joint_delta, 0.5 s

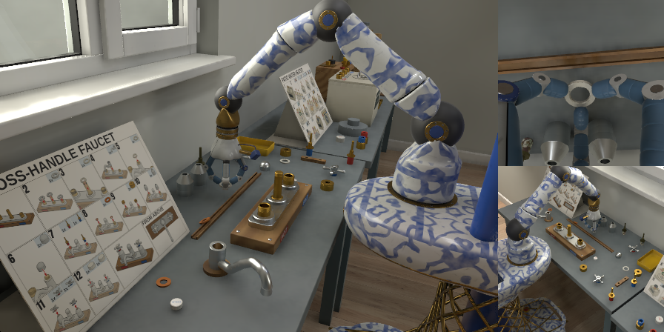R joints 1 46 4 92 -4 42 -50, 575 14 41, 1 0 -100, 57 82 0, 30, tips 0 -24 132, 19 11 132, -19 11 132. Torso joints 477. Base. Camera 127 1008 556, 33 -86 -38, -93 -37 5

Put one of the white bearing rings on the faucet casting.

R491295521710501497500485t500506497i493496496m507495496 B500500500
